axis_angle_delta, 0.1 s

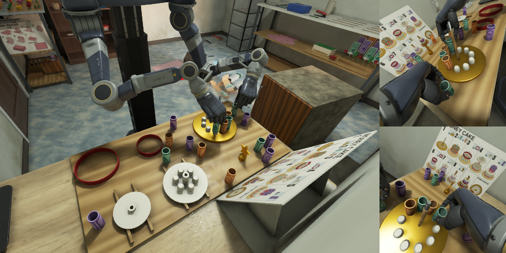R 526 138 103, -1 26 -97, 98 18 4, 12, tips 15 27 124, 15 63 125, 7 45 63, -10 42 56, -22 42 51. L 458 310 80, -14 -22 -96, -77 64 -4, 18, tips 15 -24 124, 15 -70 125, 6 -44 73, -10 -40 65, -21 -39 58. Base. Camera 946 -282 607, -60 40 -69, 52 85 5

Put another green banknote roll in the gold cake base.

right position: 0.0 0.0 -1.2; gripper: 0.0; thumb: 0.0 0.4 -0.1; index: 0.0 -0.3 -0.1; ring: 0.0 0.0 0.0; little: 0.1 0.0 0.0
left position: 0.0 0.1 -0.4; rotation: 0.59 -0.23 0.78 0.1; gripper: 1.3; thumb: 0.0 -0.2 0.1; index: 0.0 0.3 0.1; middle: 0.0 0.0 0.2; ring: 0.0 0.0 0.1; little: 0.0 0.0 0.2
base: 0.0 0.0 0.0
